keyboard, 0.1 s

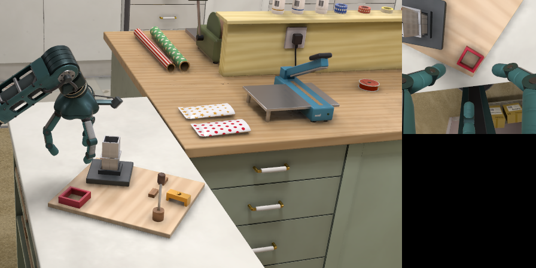R -231 725 1402, 0 100 0, -33 0 -95, 80, tips 0 -48 152, 42 24 152, -42 24 153. Base. Camera 877, 4 43 90, 100 -9 0

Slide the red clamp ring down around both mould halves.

-
